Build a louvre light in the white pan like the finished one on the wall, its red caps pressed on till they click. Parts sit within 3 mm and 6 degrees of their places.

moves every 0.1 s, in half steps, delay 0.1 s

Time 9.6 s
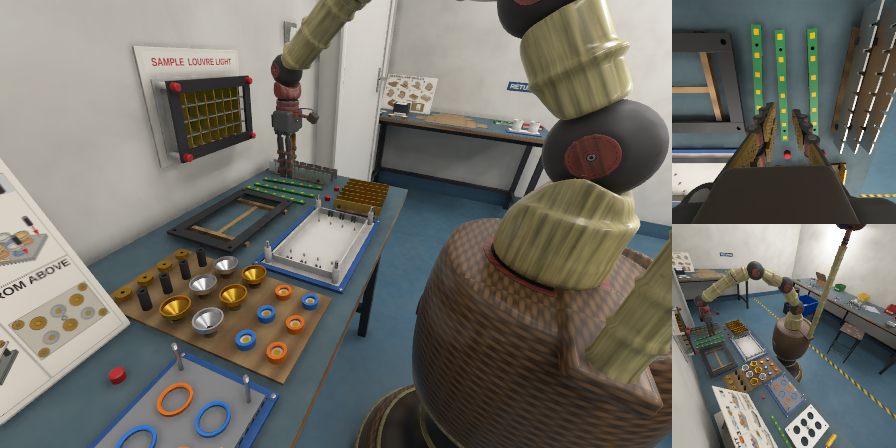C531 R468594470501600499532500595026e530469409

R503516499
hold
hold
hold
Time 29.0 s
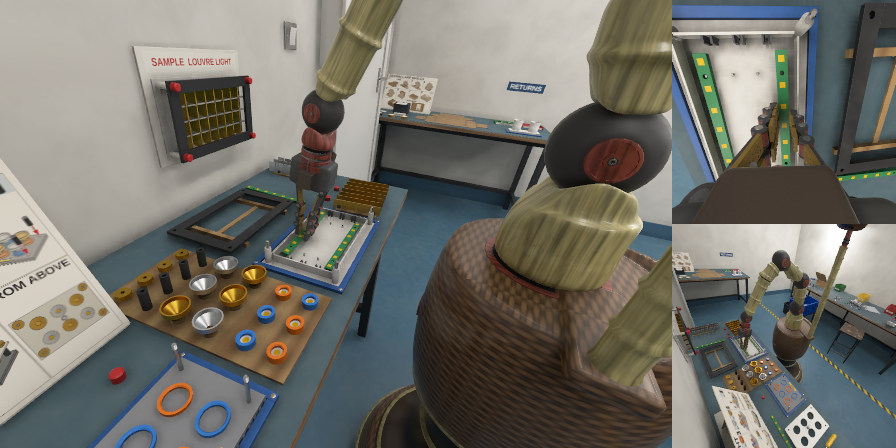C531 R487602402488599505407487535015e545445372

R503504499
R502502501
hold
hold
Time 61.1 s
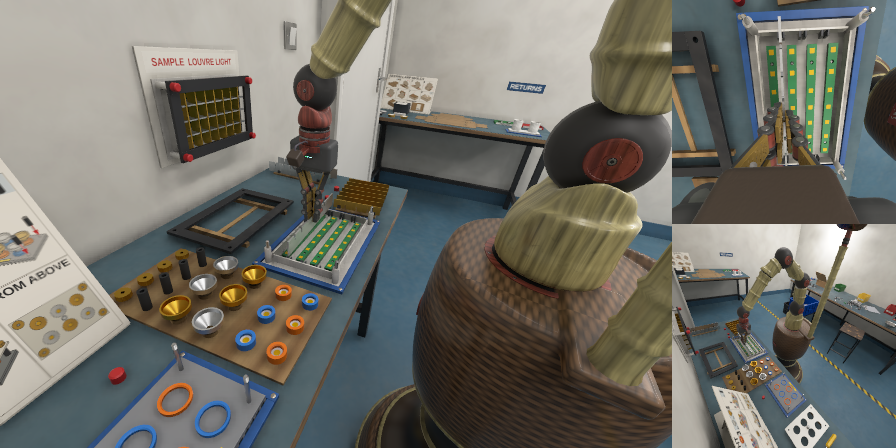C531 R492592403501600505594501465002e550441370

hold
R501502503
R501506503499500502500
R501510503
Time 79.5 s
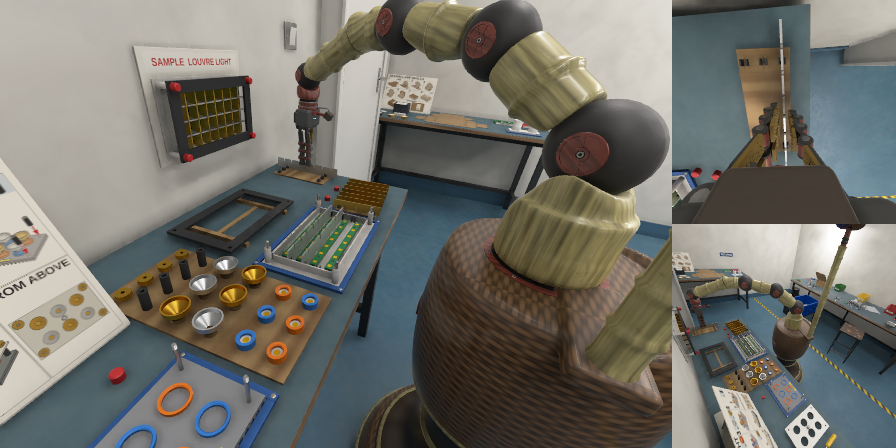C531 R478597515500600500538500592013e535493432

hold
R502498496
hold
R501496498500500500487
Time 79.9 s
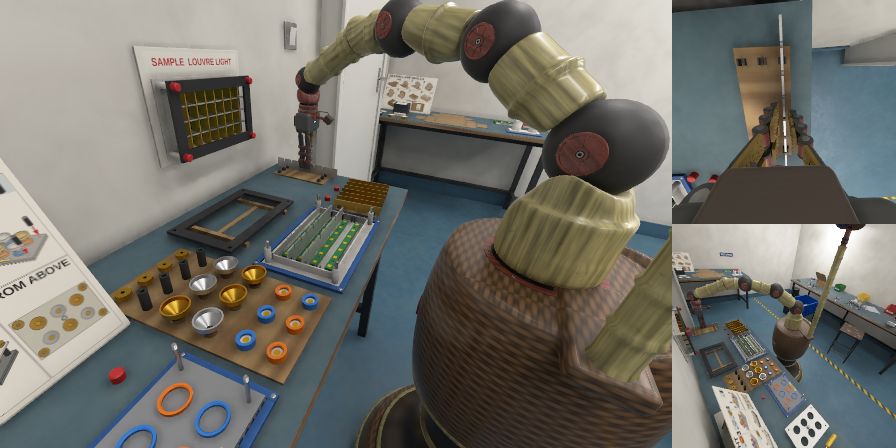C531 R478598515500600500538500592013e535494432

hold
hold
hold
hold
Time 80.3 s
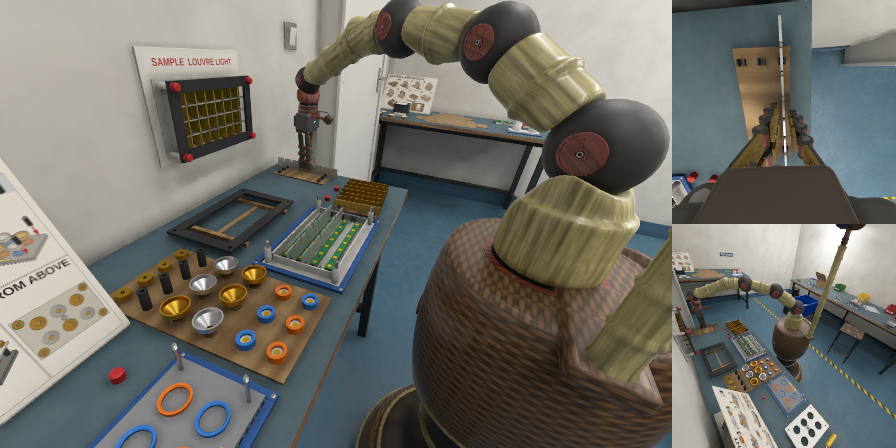C531 R478598515500600500538500592012e535494432

hold
hold
hold
hold
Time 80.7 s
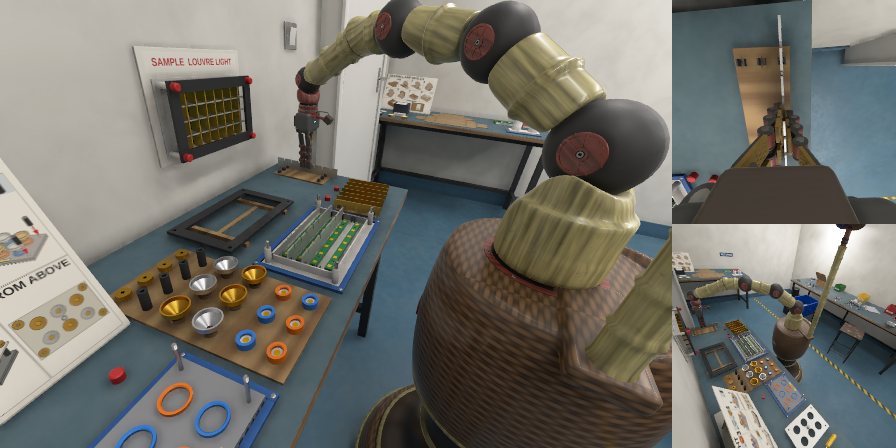C531 R478598515500600500538500592002e535494432

hold
R502494496
R502482496
R500466496
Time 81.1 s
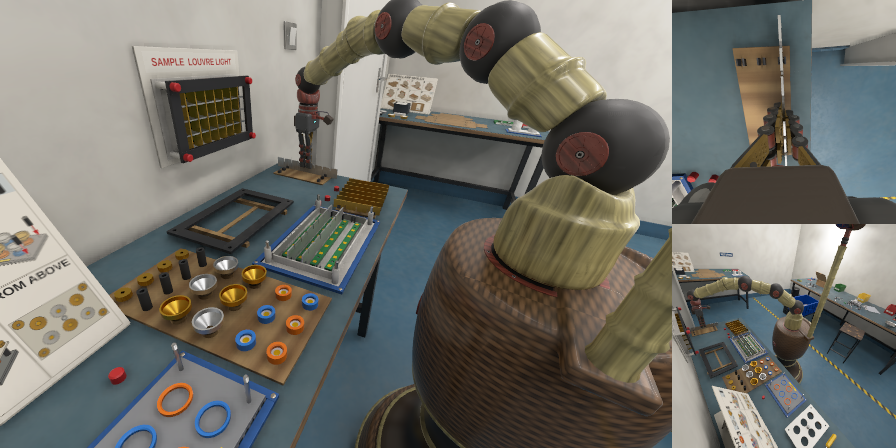C531 R478598515500600500538500592002e535493432

R500442496
R502426490500502500500
R509420469500512500500
R516426444500522500500
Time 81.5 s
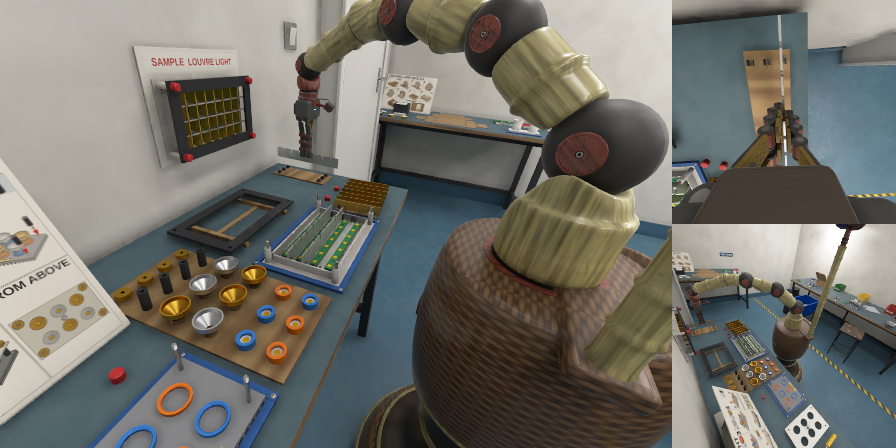C531 R479584512499600500542500591002e537484429

R520450419503528499500
R522476405501534498500
R524496399500536500500
R525498402500536500500
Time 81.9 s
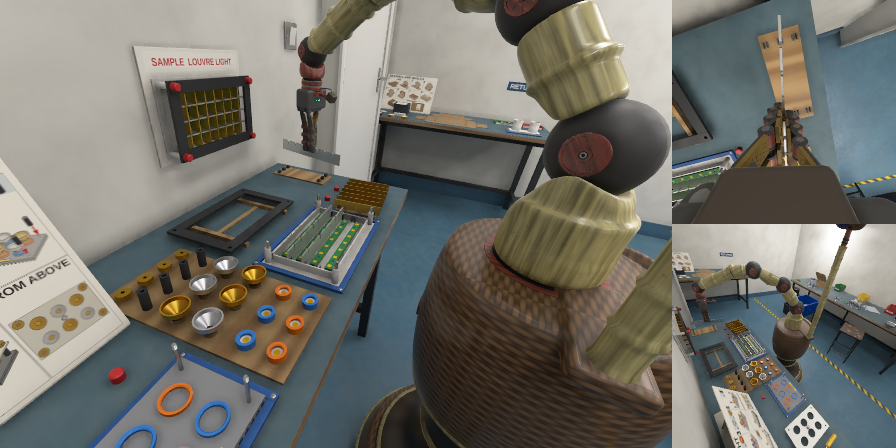C531 R484578493499600502562499578002e542465415

R526496400498536499500
R526494400498536499500
R526494400500536500500
R525496402500538500500
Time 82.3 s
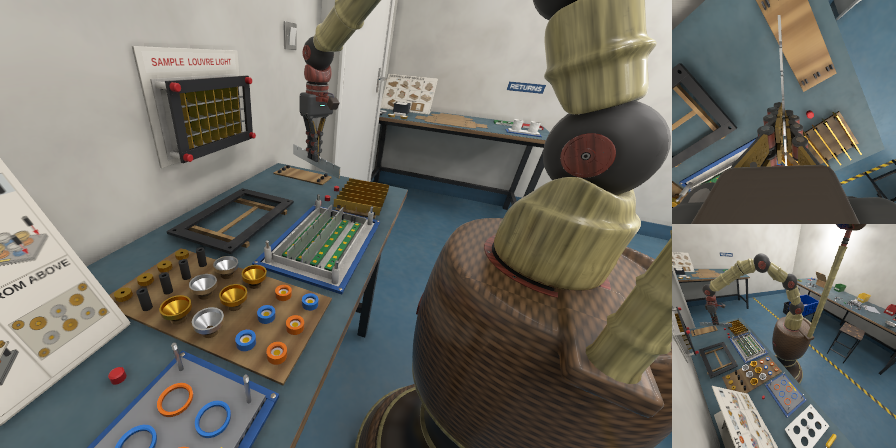C531 R489579472500600503581499558002e547453402

R523496401500538500500
R524496399500536500500
R526494400500536500500
R525496402499536502500
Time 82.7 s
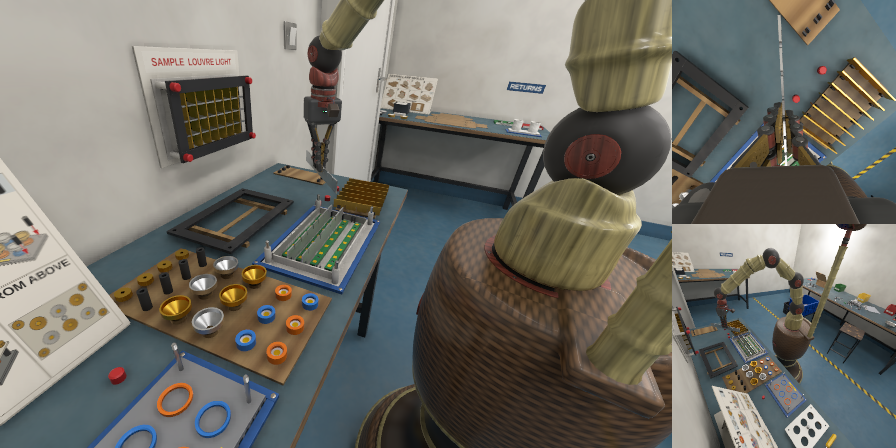C531 R495578451500600504594499534002e552444389

R525496402499536502500
R525496402498536499500
R525496402498536499500
R525496402500536500500
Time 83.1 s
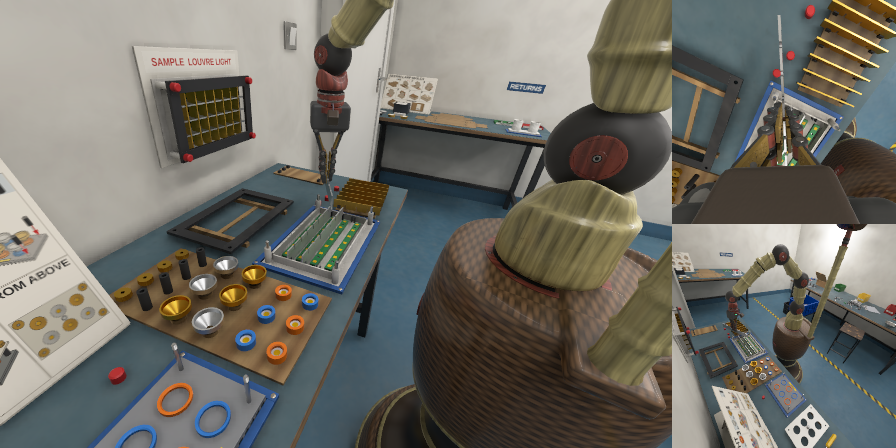C531 R500578430500600504600499507002e558438377

R525496402499538502500
R525496402499538502500
R525502402499536502500
R525512408499534502500
